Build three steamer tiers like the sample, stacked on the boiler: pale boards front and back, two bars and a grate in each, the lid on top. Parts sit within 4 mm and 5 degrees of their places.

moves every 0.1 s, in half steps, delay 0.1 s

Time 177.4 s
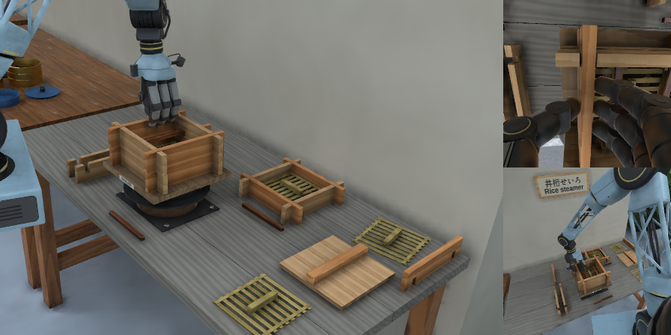C528 R442656617508599490564488424013t500480676i530516679m500516679r470517678e418507542

Rt500492500i500509500m500508500r500507500
Rt500495500
Ri500504500
hold
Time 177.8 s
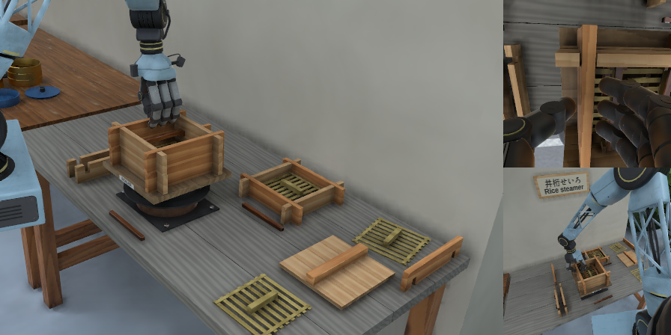C528 R442656617508599490564488424026t500473677i530524679m500524679r470523678e418507542

R500498500
R501486498
R500470494
R503440467t500500499m500500499
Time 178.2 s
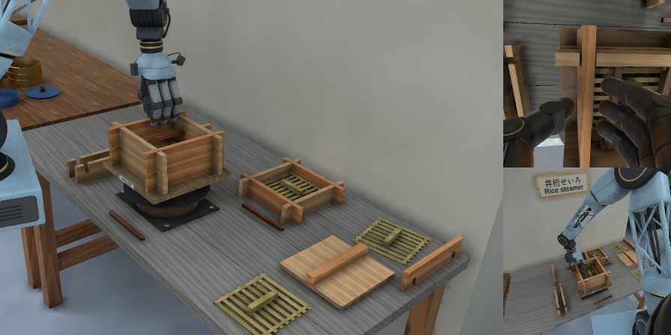C528 R442654616508599491564488424028t500473676i530525679m500525679r470524678e417507542

R506422434501498503500
R514428399
R523456375501498503500
R530482366501498503500e439466419
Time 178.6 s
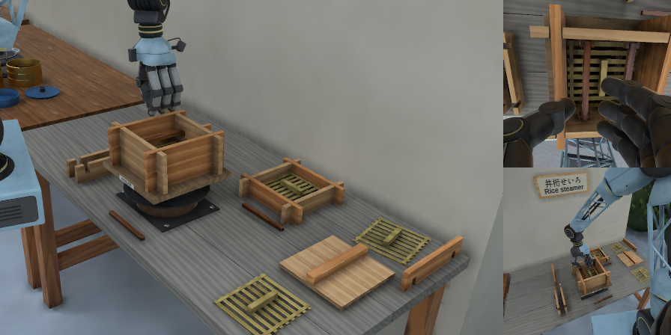C528 R444641601507599492565489425028t500473676i530525679m500524678r470524678e407499528

R533492363501498503500e446474430
R540498368501500503500
R545500372501500503500
R552500376501498503500
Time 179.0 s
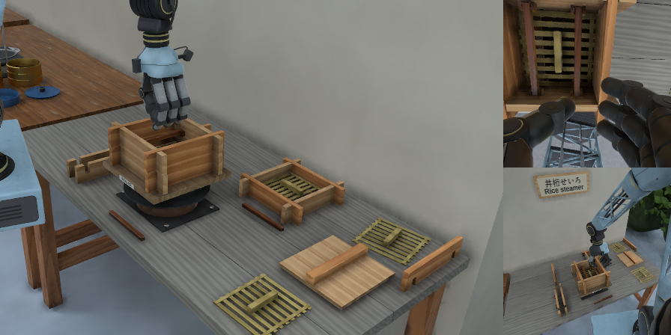C528 R451640574506600494566492425028t500473676i530525679m500525678r470524678e395493514

R558498378
R563502382499498502500
R565512387
R573538390499500502500
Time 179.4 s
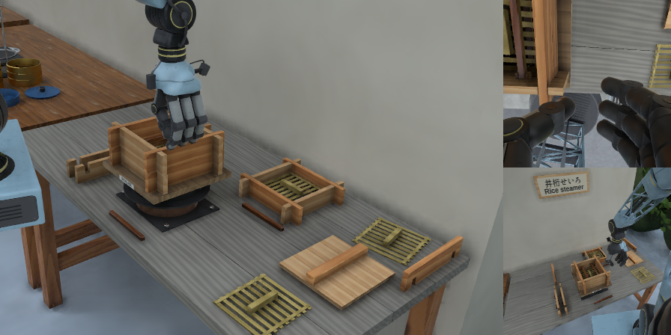C528 R463640550504600495567494426028t500473676i530525679m500525678r470524678e390491507

R578564394502500501500
R582586400502498501500
R582594406500498500500e623542463
R584598413500498500500
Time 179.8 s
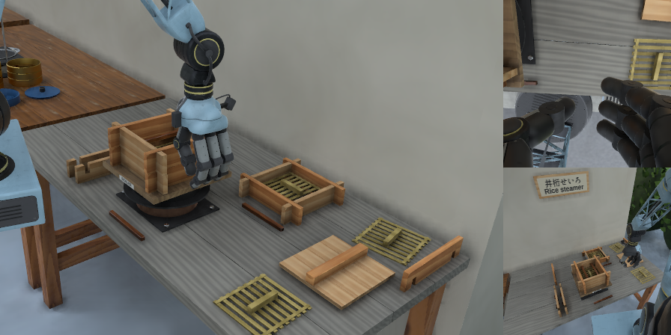C528 R478653529502600497568497427028t500473676i530525679m500525678r470524678e405495502

R586598418e621556475
R589596421500500500500e614560502
R594596427500498500500e612566520
R598596426e610574511
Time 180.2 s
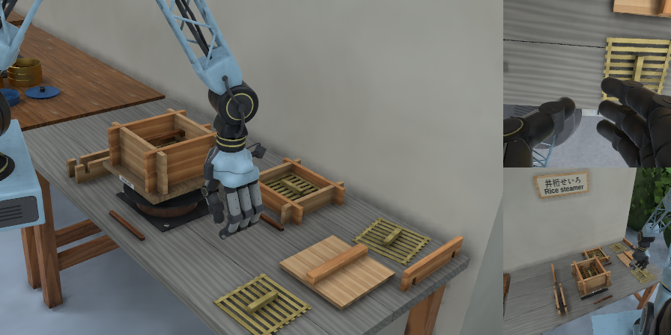C528 R496673512500600499569499427028t500473676i530525679m500525678r470524678e431506496

R599594429501498498500e606582489
R594586438e593582471
R570562459
R541536480499500497500
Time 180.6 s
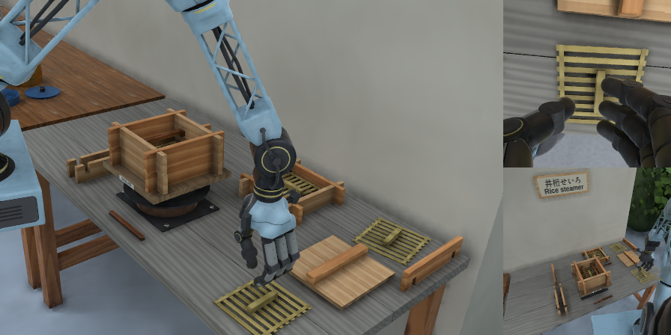C528 R515691498499600500570501428028t500473676i530525679m500525678r470524678e452523494

R517514495
hold
hold
hold
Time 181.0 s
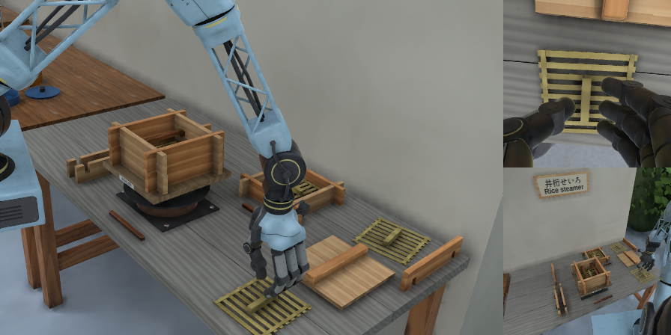C528 R518694496499600499570500428028t500473676i530525679m500525678r470524678e457527492

hold
R498502499
R491514495
R487530489
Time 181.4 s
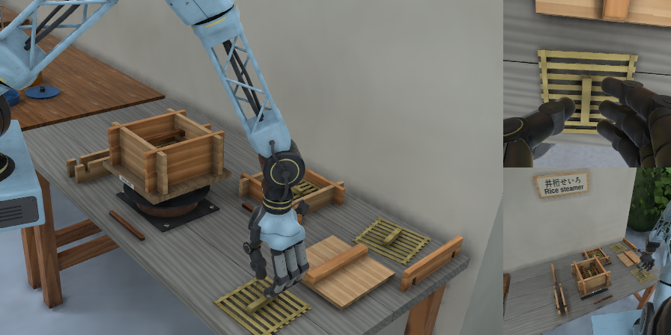C528 R518694496500600499570499428028t500473676i530525679m500525678r470524678e457527492

R486544486
R487548489
R489540494
R497528497
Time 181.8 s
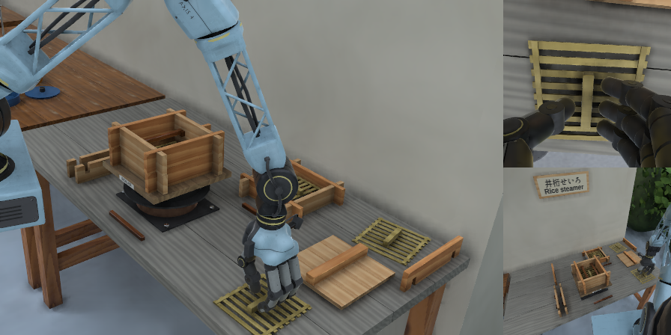C528 R515703494500600499570500428028t500473676i530525679m500525678r470524678e461531491

hold
R500504500
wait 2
R500504500t500502500i500496500m500497500r500496500
Rt500504500i500495500m500496500r500495500
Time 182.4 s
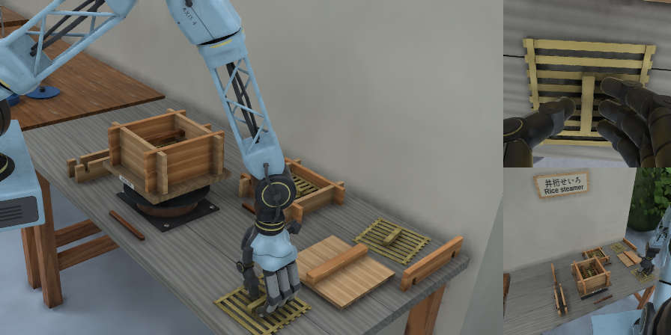C528 R515705494500600499570499428028t500473675i530525678m500525678r470524678e462533491

Rm500496500
Rt500504500i500495500m500496500r500495500
Rt500504500i500495500m500496500r500495500
Rt500504500i500495500m500496500r500495500
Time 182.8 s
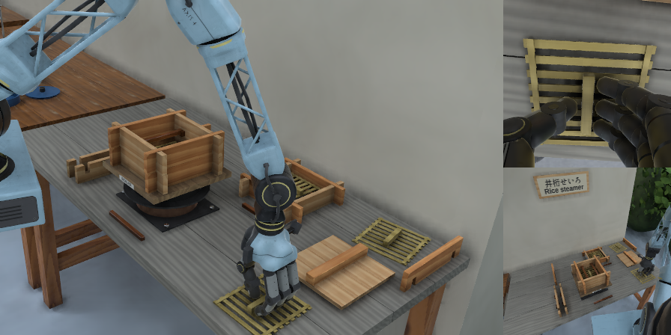C528 R515705494500600499570500428021t500476675i530520678m500521678r470520678e462533491

Rt500504500i500495500m500496500r500495500
Rt500504500i500495500m500496500r500499500
Rt500504500i500494500m500496500
Rt500504500i500499500m500495500r500501500
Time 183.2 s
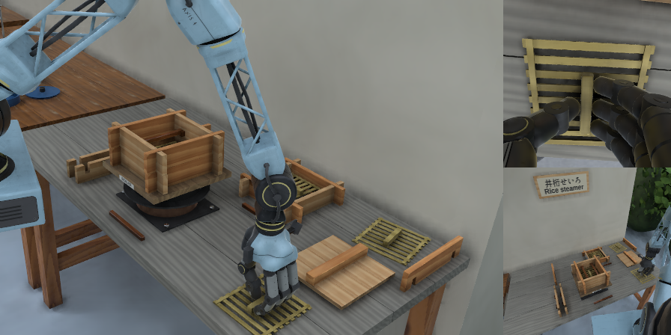C528 R515705494500600499570500428013t500479676i530515678m500516678r470516678e462533491

Rt500499500i500499500m500499500r500499500
Rt500504498i500496498m500498499r500496499
Rt500509497i500493498m500495498r500494498
Rt500513495i500492497m500493497r500493497
R497496501
R497484503i500492497
R492454516r500494498
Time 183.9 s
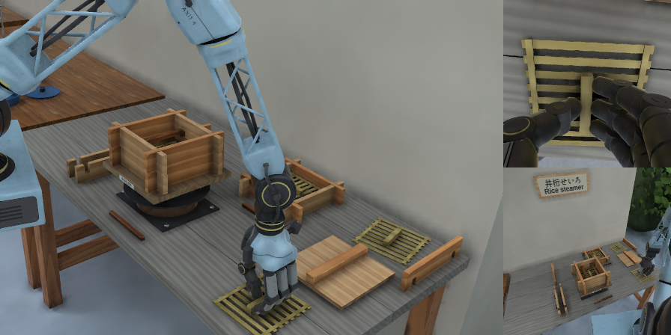C528 R515705494500600499569500428009t500481675i530514678m500514678r470514678e462533491

R479422541
R462396571
R444390597500502500500e412416552
R437390613e402418555
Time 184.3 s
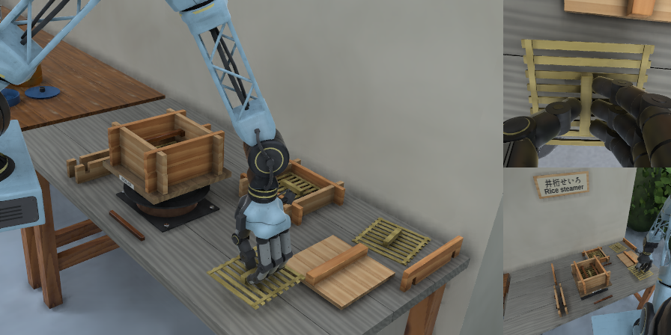C528 R510688504501600499569499428009t500481675i530514678m500514678r470514678e452523496

R432390620
R431390622
R431390622501502503500
R431390622
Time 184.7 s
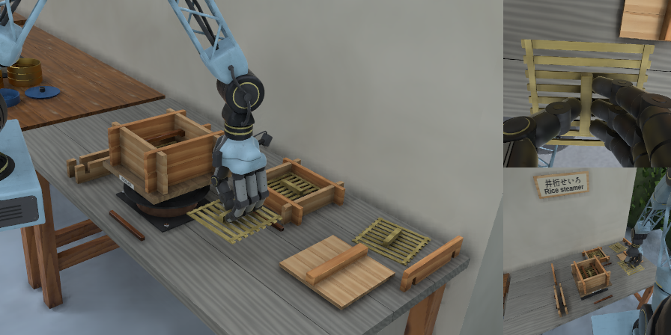C528 R498669525501600499569498428009t500481675i530514678m500514678r470514678e431507508

R431390622
R431400624
R431418622499502502500
R432446620
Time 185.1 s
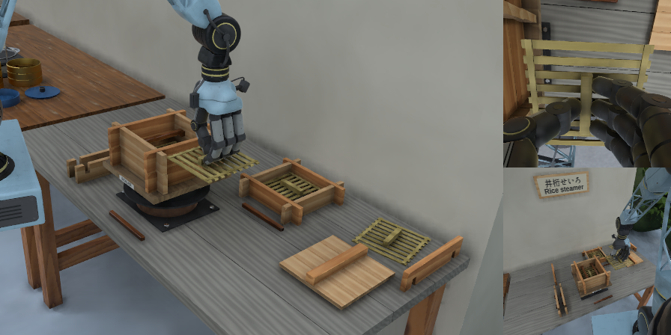C528 R482645553501600499568498427009t500481675i530514678m500514678r470514678e409497514

R431476622501502503500
R431494622e496504528
R432500620
R433504616
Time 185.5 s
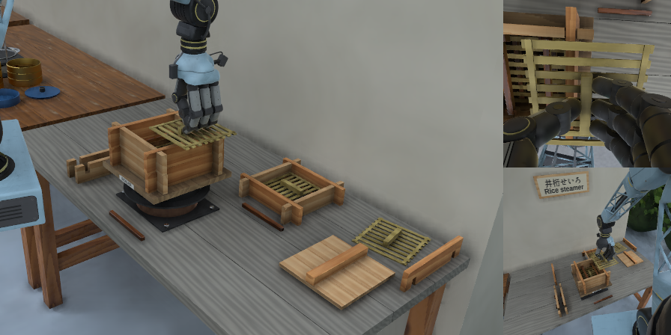C528 R468640577501600499567498426009t500481675i530514678m500514678r470514678e402495519

R437514611502502501500
R450520588
R470526555
R485520524
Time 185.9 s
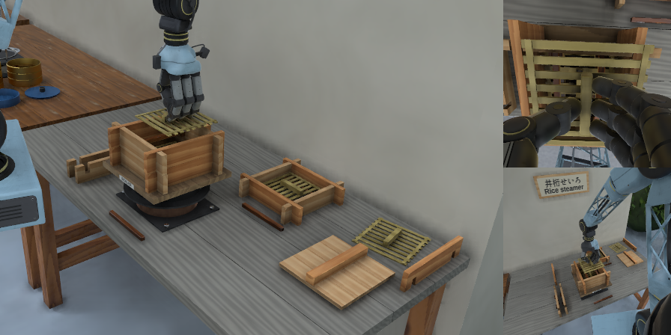C528 R456643597501600499566498425009t500481675i530514678m500514678r470514678e403497528

R495512507
hold
hold
hold
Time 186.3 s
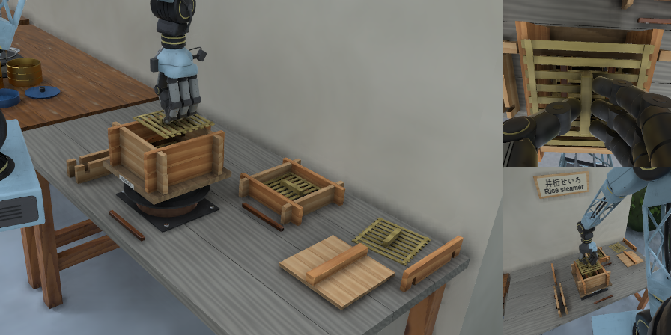C528 R455645599501600499566499425009t500481675i530514678m500514678r470514678e405499530

R493504491
R483508483502502501500
R478510479
R481510481
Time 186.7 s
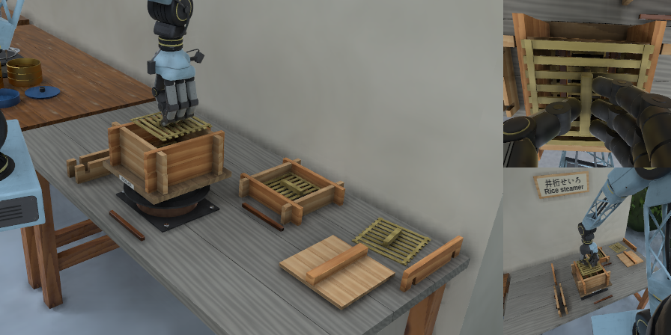C528 R453646597501600500566500425009t500481675i530514678m500514678r470514678e404498530

R489510488
R498508495
R500514500
R500524500
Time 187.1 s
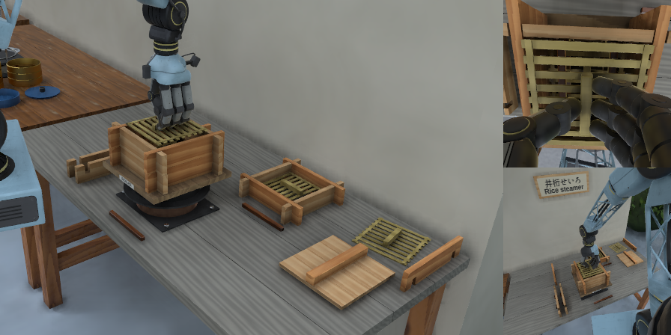C528 R451648595501600500566500425009t500481675i530514678m500514678r470514678e403498529

R500534500
R500538500
R500532500
R500522500
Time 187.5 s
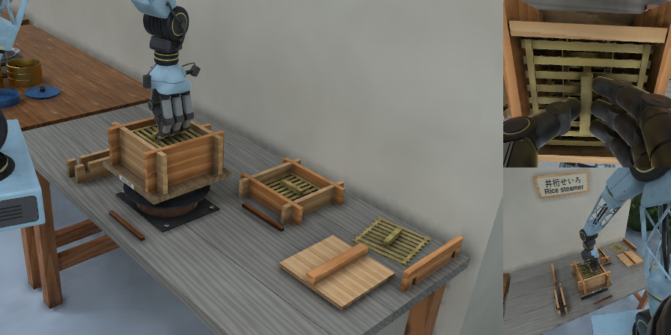C528 R451655595500600500566500425009t500481675i530514678m500514678r470514678e407500532

R501512498
hold
hold
Rt500509497i500494498m500495498r500496499
Rt500503499i500498499m500498499r500499499
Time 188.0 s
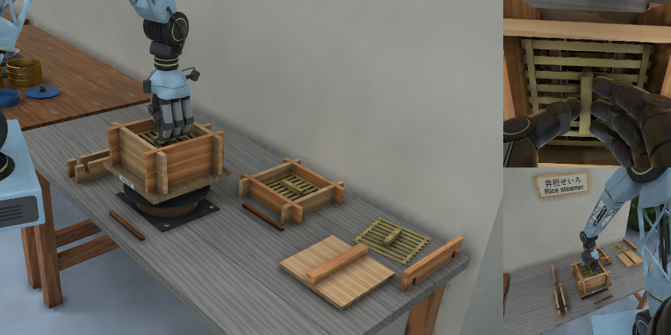C528 R451657595500600500566500425009t500481675i530513678m500514678r470514678e408501534

Rt500499500i500501500m500501500r500501500
hold
Rt500499500i500501500m500501500r500501500
Rt500499500i500501500m500501500r500501500
Rt500497500i500503500m500503500r500503500
Rt500496500i500504500r500504500
Ri500503500r500503500
Rt500498500i500501500
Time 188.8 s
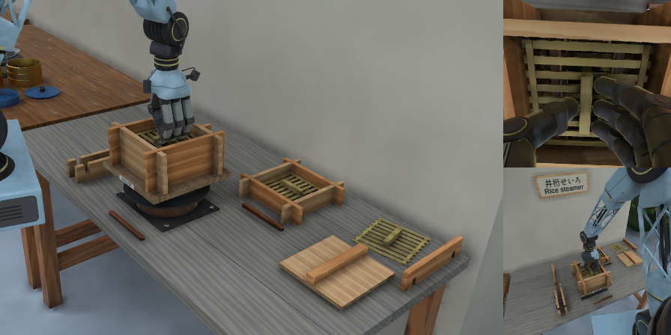C528 R451657595500600500566500425017t500477675i530518678m500518678r470518678e408501533

R500498500
R499484502t500501500
R495466509i500502500m500502500r500501500
R479436531499500497500i500503500r500502500
R457418557497500497500m500502500e455482488
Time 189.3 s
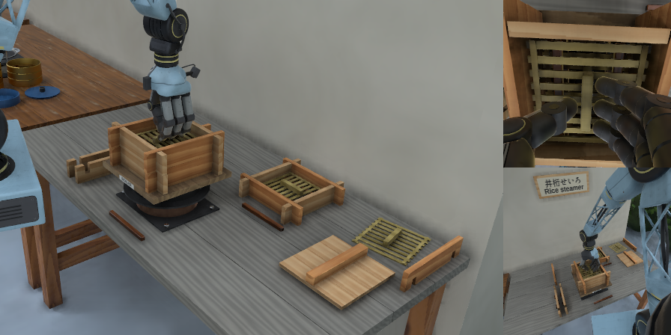C528 R451654596501600500566500425018t500476675i530518678m500518678r470519678e406500532

R433434587495500496500e464492511
R420470605493500495500m500501500
R412522617492498497500
R411558619493498495500
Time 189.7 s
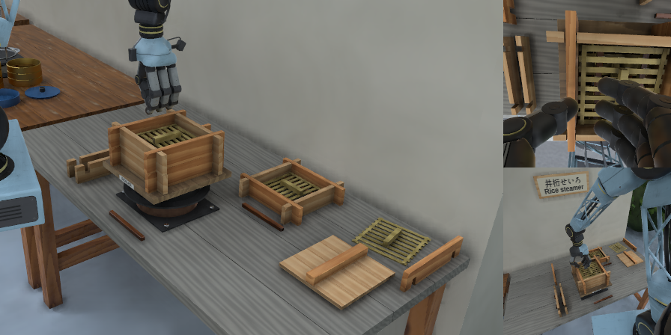C528 R440642611504600497565496424020t500477675i530521678m500520678r470521678e399498534

R414588612493498495500
R415602610495500496500
R418608607495500496500e502576632
R422606602496498494500e493582629
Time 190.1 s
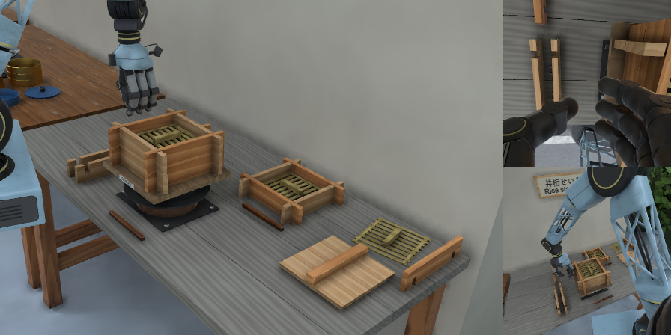C528 R424654632507599492566490426020t500477675i530521678m500521678r470521678e401509559

R436604586498498495500
R452602564499500496500
R475582536
R491550514
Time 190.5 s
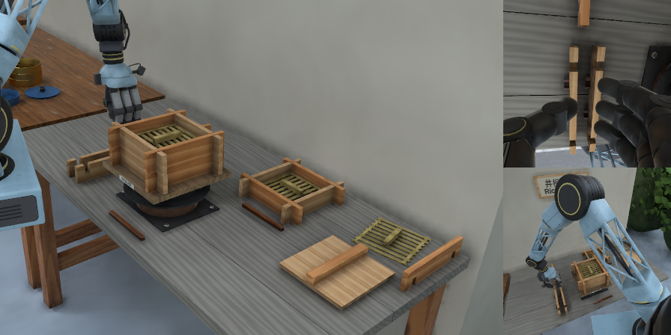C528 R409678653510599488566484426020t500477675i530521678m500521678r470521678e399525583

R499520502
R501506498
hold
hold
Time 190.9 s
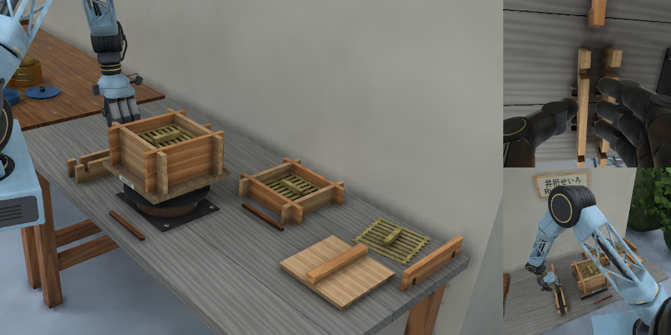C528 R408685655511599489566485426020t500477675i530521678m500521678r470521678e398529587

R486516485
R472534471
R465548466
R473548474e494516517
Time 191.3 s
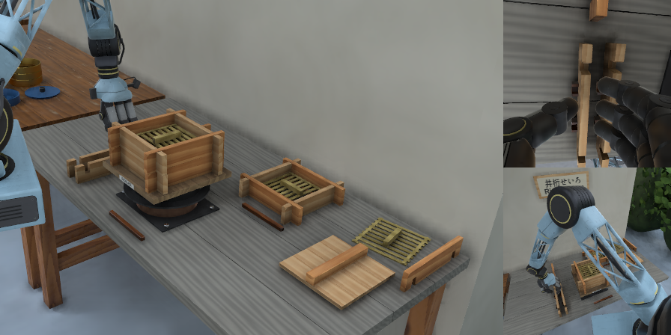C528 R405688652510599489566485426020t500477675i530521678m500521678r470521678e397530588

R484540484e500518517
R496528494e502516513
R501514498e499510508
R501506498
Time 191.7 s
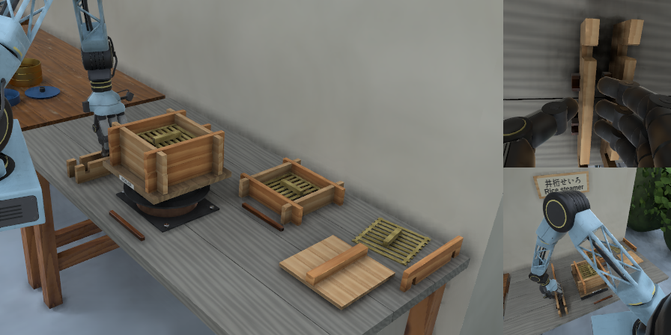C528 R401697649511599489566485426020t500477675i530521678m500521678r470521678e396533592

hold
hold
Rt500501500i500498500m500498500r500499500
Rt500504500i500495500m500495500r500496500
Ri500495500
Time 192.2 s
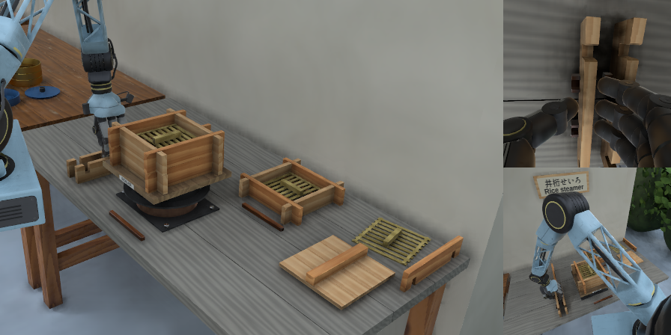C528 R401697648511599489566485426020t500477675i530521678m500521678r470521678e396533592

Rt500504500i500495500m500495500r500496500
Rt500504500i500495500m500495500r500496500
Rt500501500i500495500m500495500r500496500
Rt500499500i500499499m500500499r500495500
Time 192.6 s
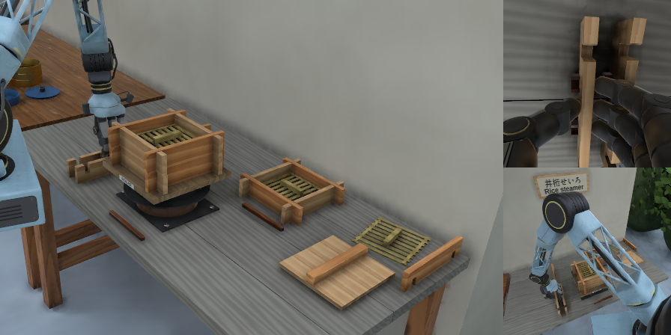C528 R401697648511599489566485426011t500481676i530516678m500516678r470516678e396533592

Rt500501500i500498499m500499499r500501500
R500500500t500507498i500497499m500497499r500499500
Rt500512495i500494498m500494498r500497498
R500498500t500514494i500493497m500492497r500493497
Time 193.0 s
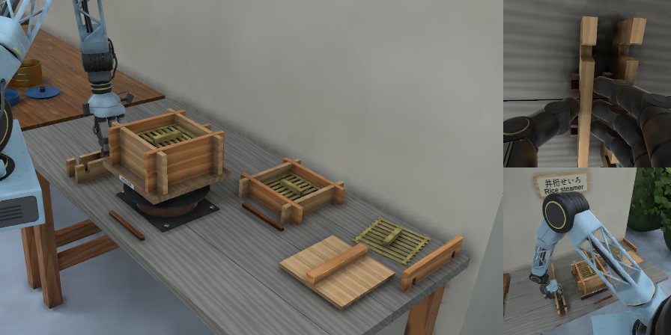C528 R401697648511599489566485426012t500479676i530514678m500515678r470515678e396533592

R500486500
R500470500
R499438497
R499410497
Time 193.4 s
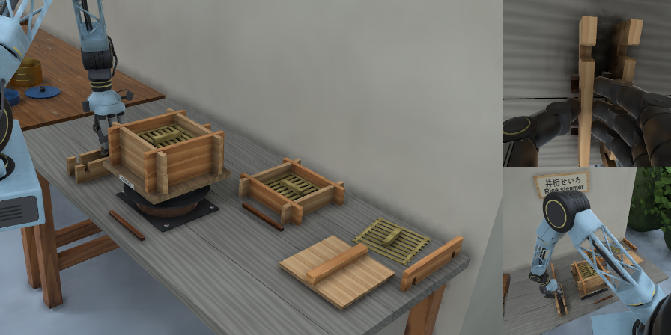C528 R401696649511599489566485426009t500482675i530514678m500514678r470515678e395531590

R498392499
R500390500e500446441
R499392502
R506390496499496502500
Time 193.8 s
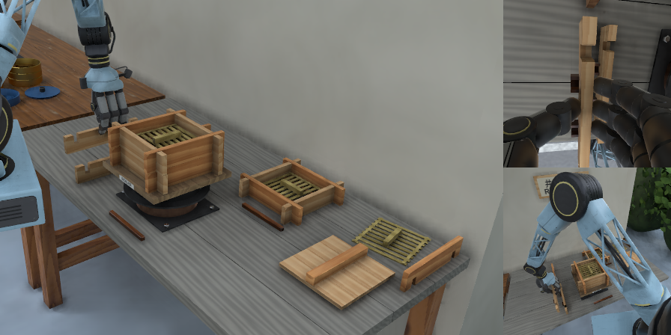C528 R401678648511599490566485426009t500482675i530514678m500514678r470515678e394520579

R518390479499484502500
R539392456499468502500
R558398438499452502500
R571406430499444502500
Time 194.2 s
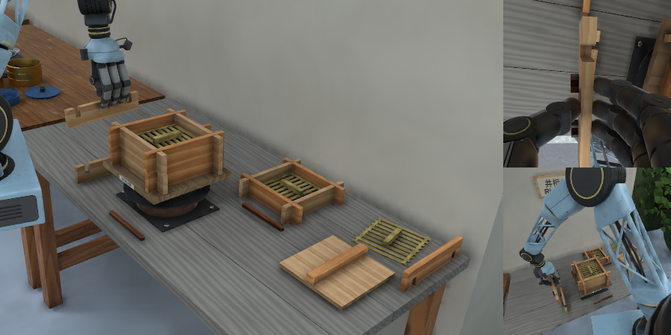C528 R403656646511599491571486431009t500482675i530514678m500514678r470515678e393509563

R579420432499440502500
R583438438499440502500
R583452445497442501500
R587468452498442499500
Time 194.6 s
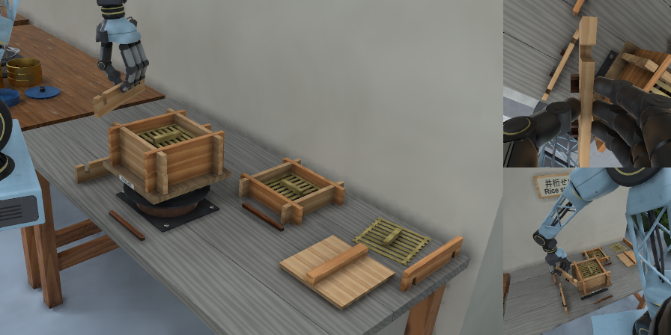C528 R420636630513599496594487469009t500482675i530514678m500514678r470515678e394499542

R589484457500440500500
R594496463499438502500
R600500470497440501500
R602500477497440501500
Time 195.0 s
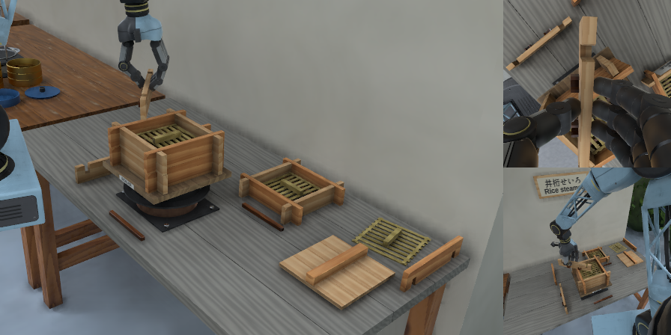C528 R438632621512599501599488511009t500482675i530514678m500514678r470515678e397497532

R606504482500438500500
R611510486500438500500e575524486
R598520494500446500500e577528493
R566526498498464499500
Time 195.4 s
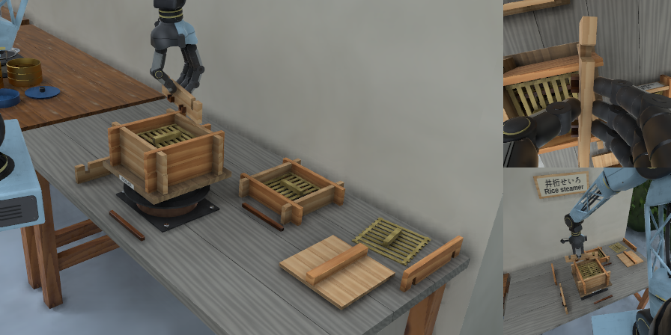C528 R459633618510599505585489552009t500482675i530514678m500514678r470515678e409500529

R530522500500482500500
R508510501501494498500
hold
Rt500512495i500494498m500491497
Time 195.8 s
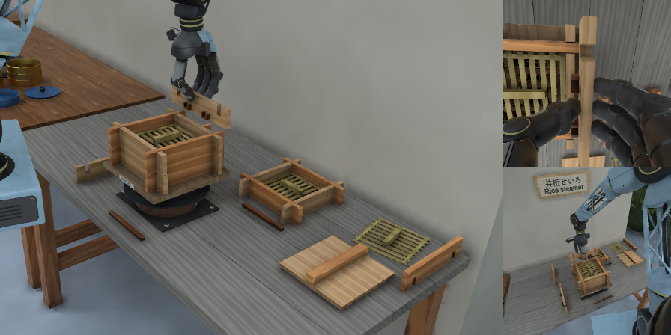C528 R468637617508600506575490566009t500482675i530514678m500514678r470515678e418503529

R499498502500500500500
R500500500
hold
R495502496
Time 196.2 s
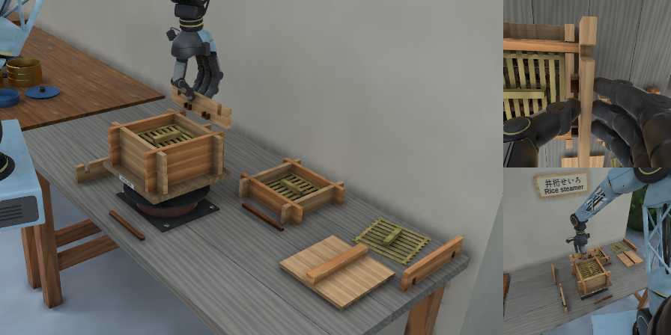C528 R469637617508599506574490566008t500482675i530514678m500514678r470515678e417503530

R491506490
R486510485501502498500
R481514481
R480516484
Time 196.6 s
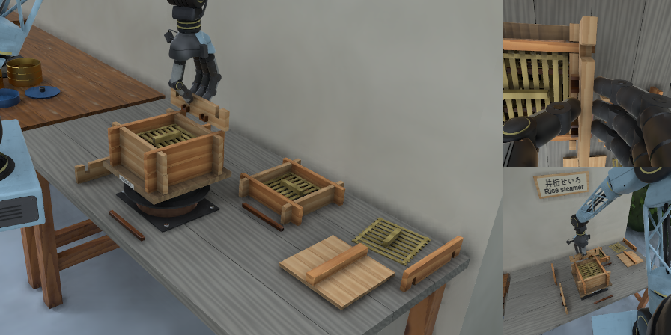C528 R467638616509599506575489566008t500482675i530514678m500514678r470515678e416502529

R491516490
R499512497
R500508500
R500504500
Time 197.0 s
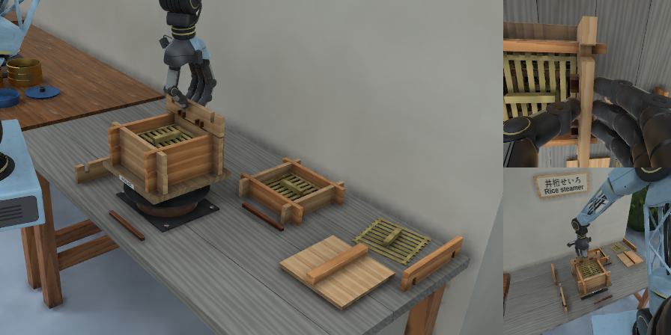C528 R464641614509599506575489565008t500482675i530514678m500514678r470515678e415502529

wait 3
Rt500509496i500496499m500493497r500495498
Rt500503499i500499500m500498499r500498499
Rt500499500i500501500m500501500r500501500
hold
Rt500499500i500501500m500501500r500501500
Rt500499500i500501500m500501500r500501500
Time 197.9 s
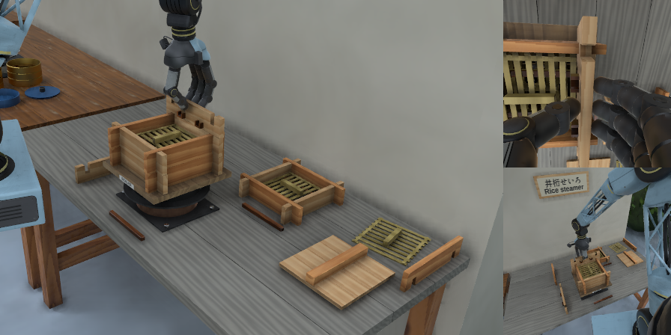C528 R464642614509599506575489565011t500480675i530515678m500515678r470516678e416502529

Rt500497500i500503500m500503500r500503500
Rt500493500i500508500m500508500r500507500
Rm500507500
Rt500496500
Rt500499500
hold
